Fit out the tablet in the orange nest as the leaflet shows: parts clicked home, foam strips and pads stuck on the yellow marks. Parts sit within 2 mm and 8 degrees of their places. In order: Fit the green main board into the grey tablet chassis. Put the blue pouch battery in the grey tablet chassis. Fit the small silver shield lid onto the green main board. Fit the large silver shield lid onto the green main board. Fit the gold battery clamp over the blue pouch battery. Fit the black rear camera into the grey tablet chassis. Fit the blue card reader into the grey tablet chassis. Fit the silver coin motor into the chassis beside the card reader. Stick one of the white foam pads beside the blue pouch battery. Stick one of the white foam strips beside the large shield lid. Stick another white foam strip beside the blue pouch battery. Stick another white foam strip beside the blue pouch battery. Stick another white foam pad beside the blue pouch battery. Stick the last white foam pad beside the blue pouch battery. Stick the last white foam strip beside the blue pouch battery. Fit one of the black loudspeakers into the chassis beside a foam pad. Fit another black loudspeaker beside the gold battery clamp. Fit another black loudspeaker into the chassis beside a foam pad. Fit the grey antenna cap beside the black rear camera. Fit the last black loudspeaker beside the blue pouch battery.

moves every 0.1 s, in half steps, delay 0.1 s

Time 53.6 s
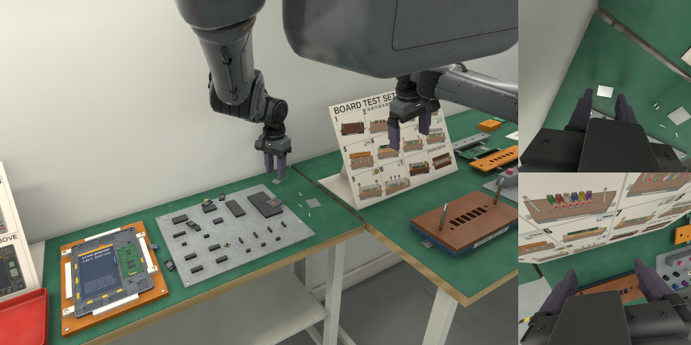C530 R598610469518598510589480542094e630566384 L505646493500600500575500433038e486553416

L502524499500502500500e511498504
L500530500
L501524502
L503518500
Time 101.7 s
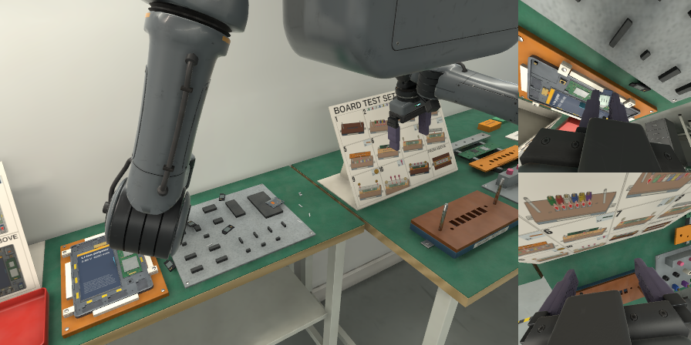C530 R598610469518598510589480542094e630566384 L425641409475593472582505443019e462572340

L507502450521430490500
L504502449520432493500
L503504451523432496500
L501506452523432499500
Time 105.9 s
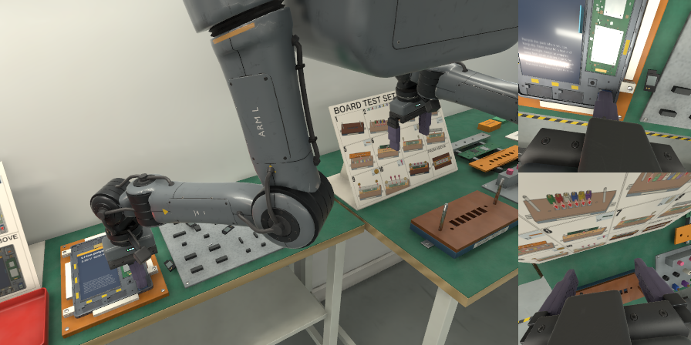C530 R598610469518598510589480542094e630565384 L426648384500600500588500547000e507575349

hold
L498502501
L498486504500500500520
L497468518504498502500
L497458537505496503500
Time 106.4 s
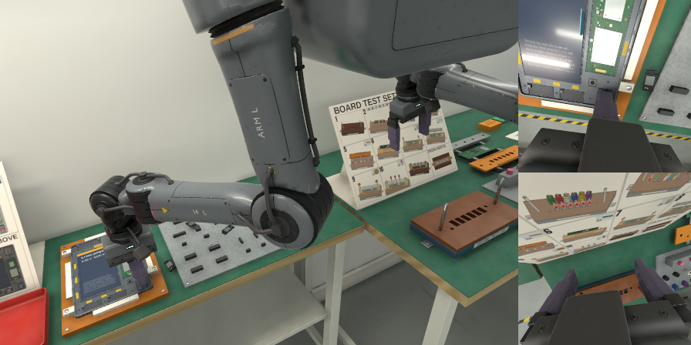C530 R598610469518598510589480542094e630566384 L426646385500600500588500547000e507575348

L497464568508496504500
L496476595511494507500
L495488609512492508500
L495496609511492507500
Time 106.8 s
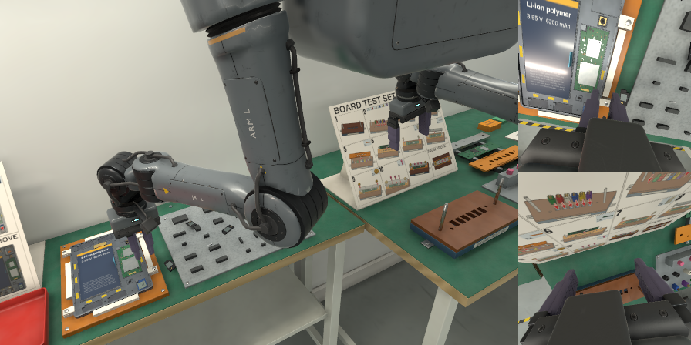C530 R598610469518598510589480542094e630566384 L425639402495600507586500551020e505576350

L494498610514494507500
L495498612514494507500
L498500612512494508500
L495500609512494508500
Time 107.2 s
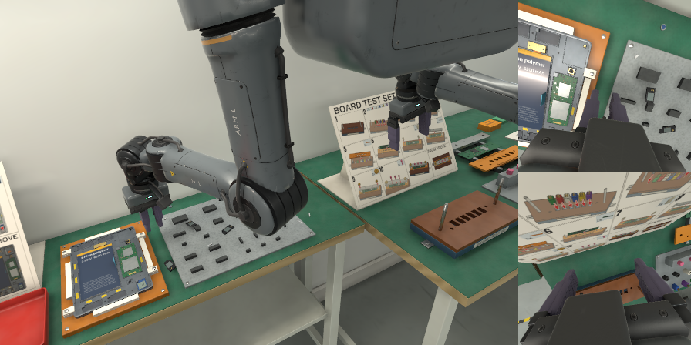C530 R598610469518598510589479542094e630565384 L424639426490598516583500555020e499577358

L495500609512492508500
L496500610512492508500
L494508607509494508500
L496518600508496506500
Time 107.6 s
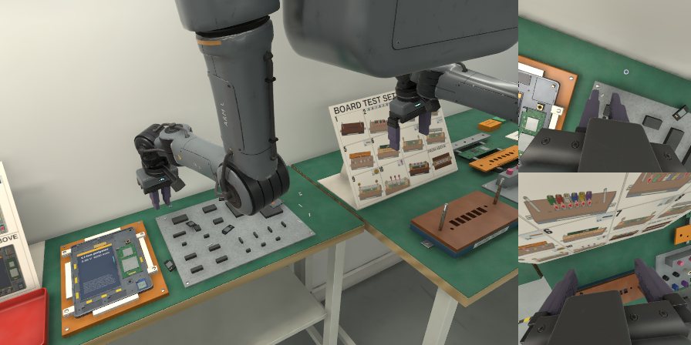C530 R598610469518598510589479542094e630565384 L423639450483596523580500560020e493576370

L498524578505498503500
L500526547
L501516520
hold
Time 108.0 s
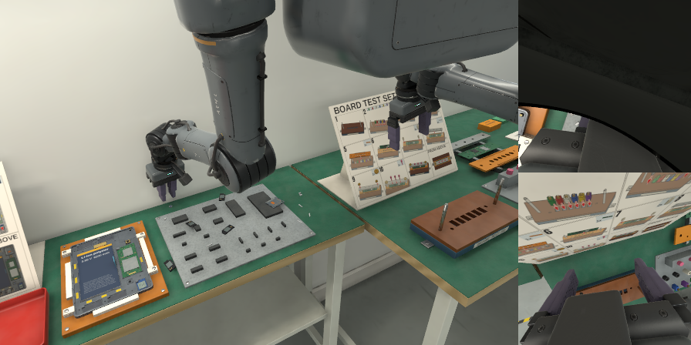C530 R598610469518598510589479542094e630565384 L422644465480595526579500561020e488573383

L500502500
hold
hold
L499514498
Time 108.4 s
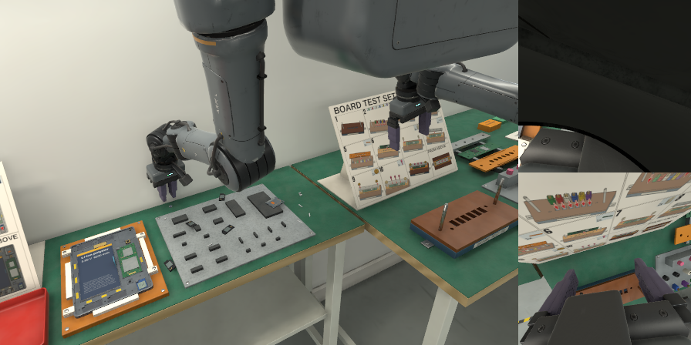C530 R598610469518598510589480542094e630565384 L422645466480595526579500561020e488573383

L499528498
L500528500
L500520500
L500516500
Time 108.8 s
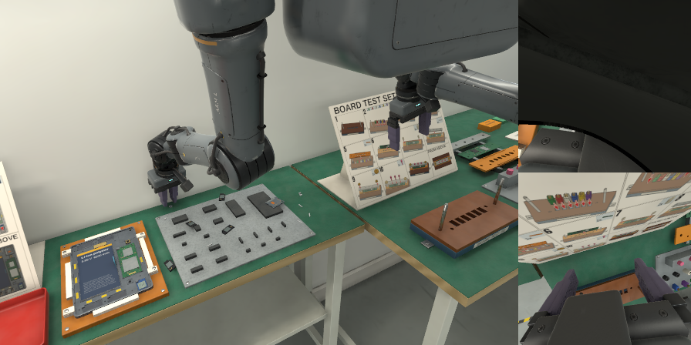C530 R598610469518598510589480542094e630565384 L422650465480595526579500561020e487573384

L500512500
L500508500
hold
hold
L500502500
L500500500500500500488
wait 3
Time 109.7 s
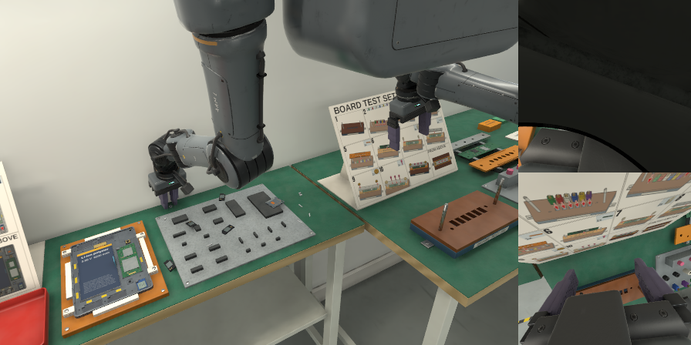C530 R598610469518598510589480542094e630566384 L422651465480595526579500561020e487573385

hold
hold
L500498500
L500490500
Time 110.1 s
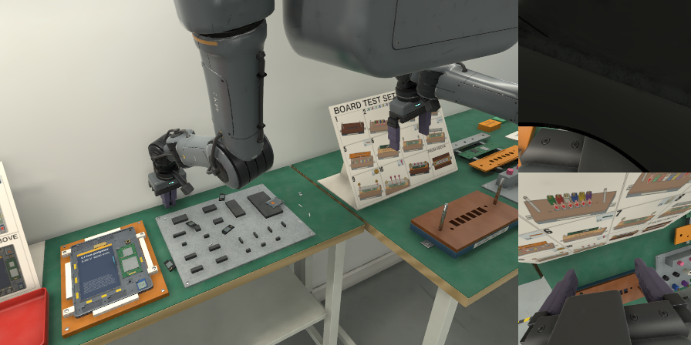C530 R598610469518598510589480542094e630566384 L422651465480595526579500561009e487573385

L500482500
L500472500
L500468500
L498478501
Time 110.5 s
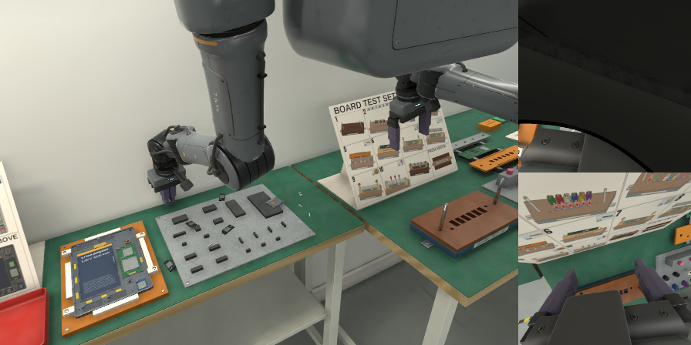C530 R598610469518598510589480542094e630566384 L422647465480595526579500561009e487573384

L500494500
L500500500
hold
L499500496
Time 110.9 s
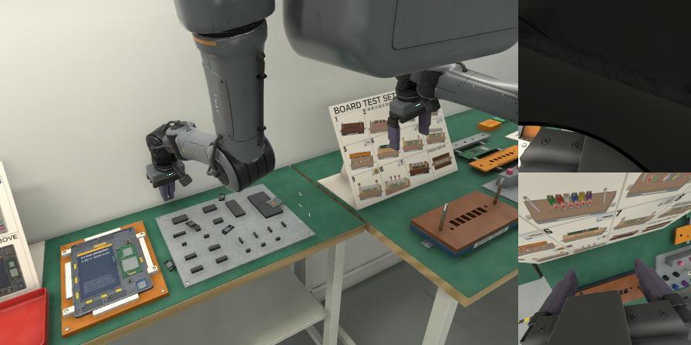C530 R598610469518598510589480542094e630566384 L422645465480595526579500561009e487573383

L498496473500498500500
L496492443500496500500
L495494413500494500500
L492498394500492500500
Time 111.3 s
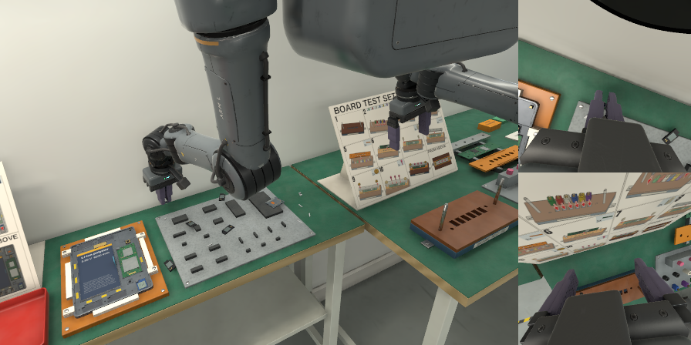C530 R598610469518598510589480542094e630566384 L422643457480595525578500562009e490574379

L491500384500490500500
L490500383500490500500
L491500384500492500500e541500434
L491500384500492500500e533498430
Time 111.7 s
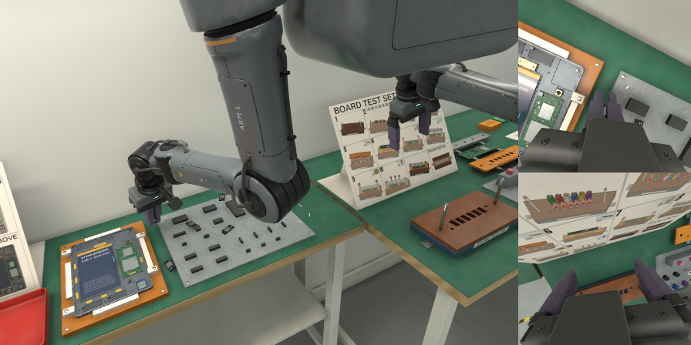C530 R598610469518598510589480542094e630566384 L420643429478595524573500568009e502576361

L490502383500492500500e531496435
L491502384500492500500e527492438
L491504384500492500500e521490441
L492508389500492500500e518490453
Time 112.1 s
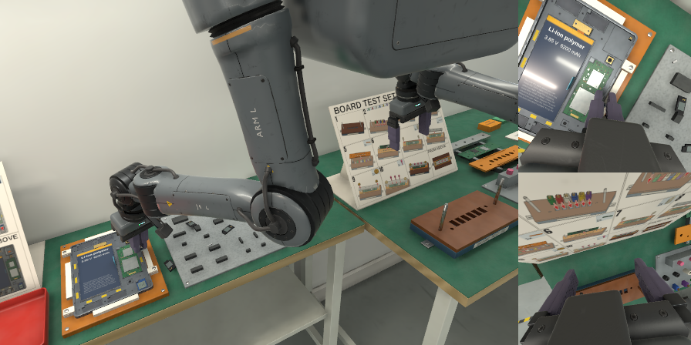C530 R598610469518598510589480542094e629566384 L418643406476595522569500572009e507575350

L495512413e511494467
L498512444e504496483
L498508473
hold
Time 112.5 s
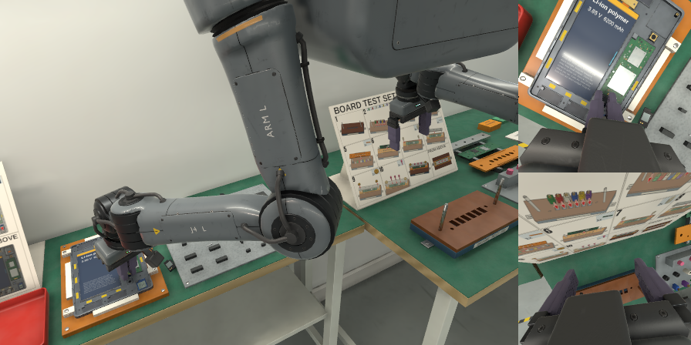C530 R598610469518598510589480542094e630566384 L417646389476595522567500574009e509574342

hold
hold
L500504500
L499508498
L499508498
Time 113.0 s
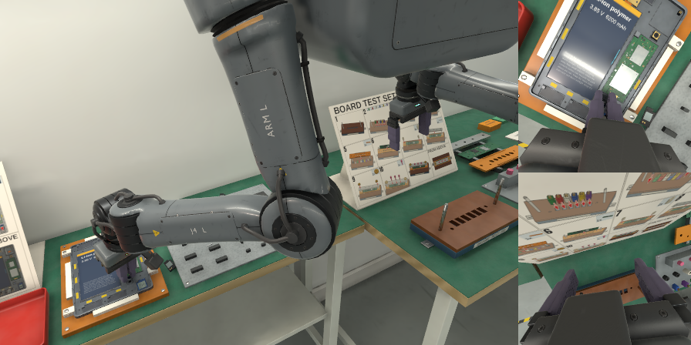C530 R598610469518598510589480542094e630565384 L417646389476595522567500574009e510574342

L500506500500500500505
hold
hold
hold
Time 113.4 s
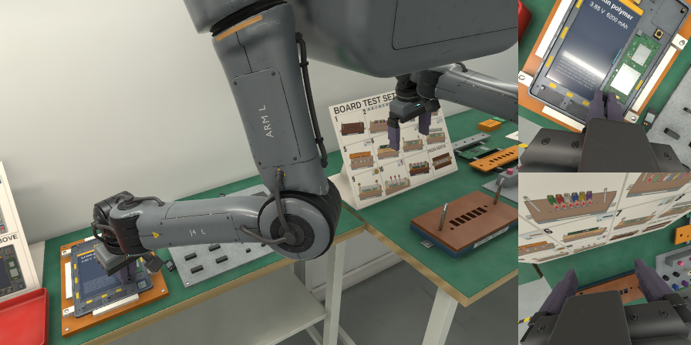C530 R598610469518598510589480542094e630565384 L417647388476595522567500574009e509574342

L500500500
L500496500
L502490499499500498486
L503494497492500491500
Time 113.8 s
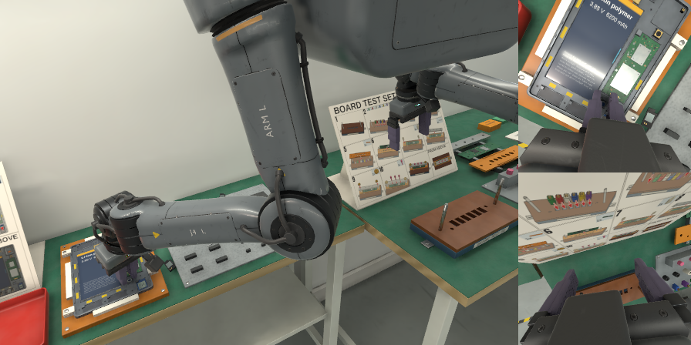C530 R598610469518598510589480542094e630565384 L417647388476595522567500574014e509574342

L505500496485500482500
L503502497480500480500
L505504496479500478500
L506504495479500478500
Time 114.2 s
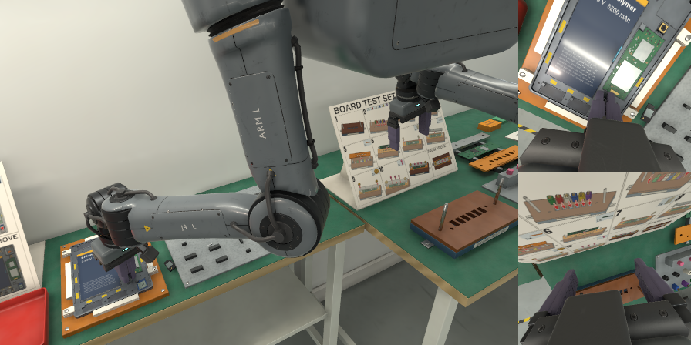C530 R598610469518598510589480542094e630565384 L418646388486598512567500574000e505575345

L506504495483500480500
L503504497490500488500
L502504499
L502506499
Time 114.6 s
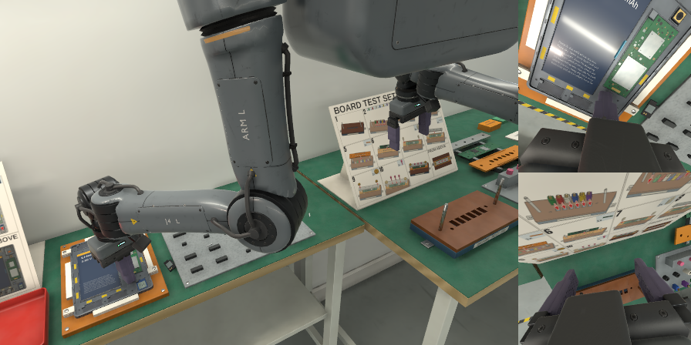C530 R598610469518598510589480542094e630565384 L419647387500600501567500574000e498577349

L500508500
L500512500
L500518500
hold
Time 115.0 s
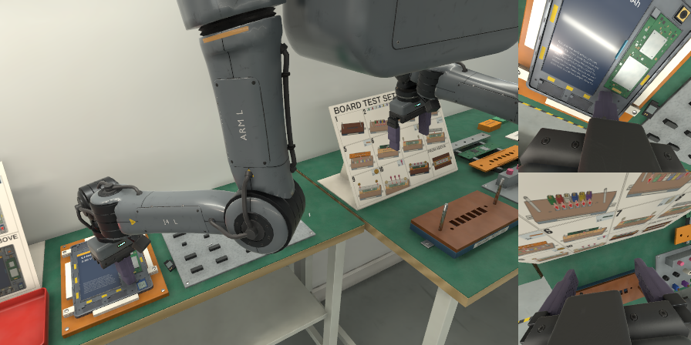C530 R598610469518598510589480542094e630565384 L419648387500600500567500574000e497577348

hold
L501502502
L501488504501502502514
L502482524501514502500
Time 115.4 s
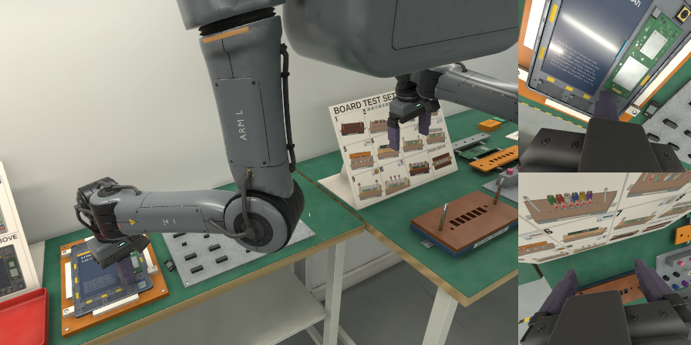C530 R598610469518598510589480542094e630565384 L419648387501600500567500574000e497577349

L504482551500526500500
L506488579498538501500
L509494600500548500500
L509498607500552500500
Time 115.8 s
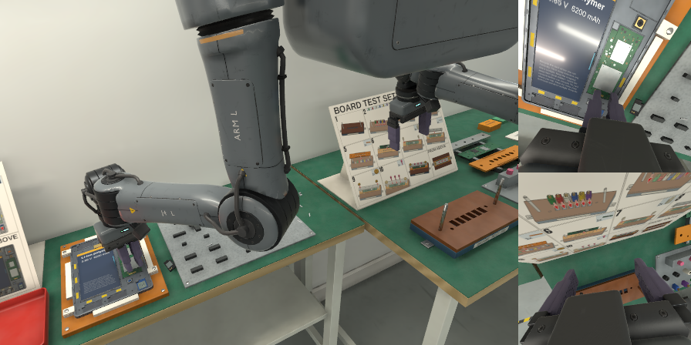C530 R598610469518598510589480542094e630566384 L420645400500600499583500556014e491577352

L509498610500552500500
L511498609500552500500
L511498609502554499500
L511500609502552499500
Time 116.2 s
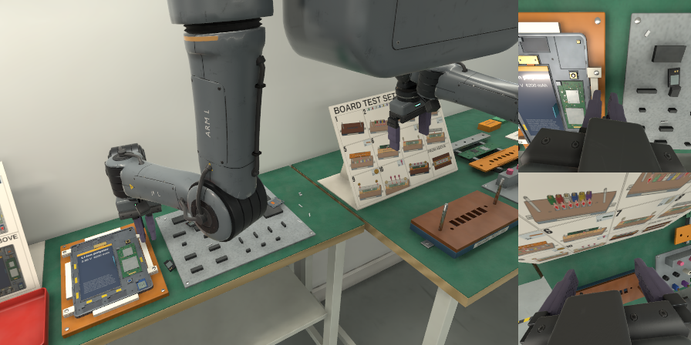C530 R598610469518598510589480542094e630565384 L422644421500600499597500524014e482577358

L508500606503546500500
L506498584503528500500
L505498556500510500500
L505500527
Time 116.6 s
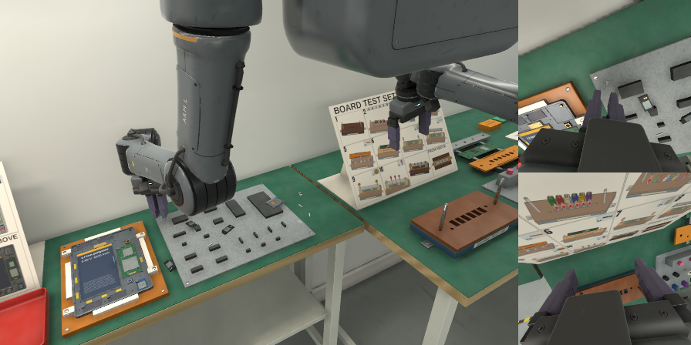C530 R598610469518598510589479542094e630565384 L424644443500600500600500492014e471575370

hold
hold
hold
hold
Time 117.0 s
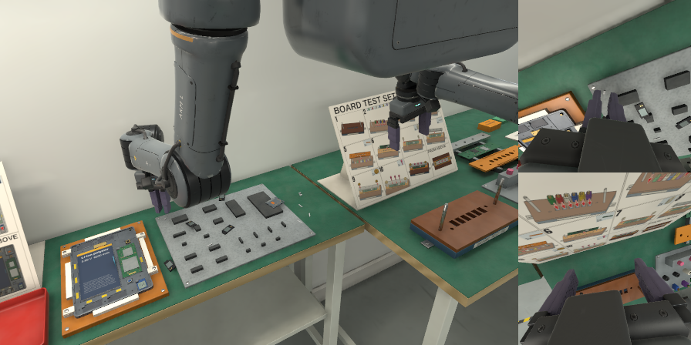C530 R598610469518598510589480542094e630565384 L424644447500600500600500491014e469574373

L500516503
L500530506
L500528506
L500520503
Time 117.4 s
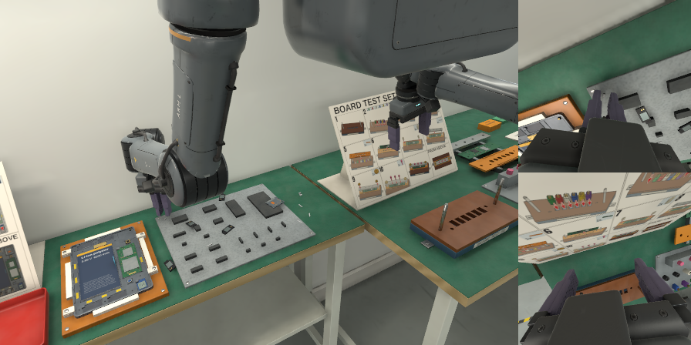C530 R598610469518598510589480542094e630565384 L424648447500600500600500491014e468573373

L500516500
L500514500
hold
hold
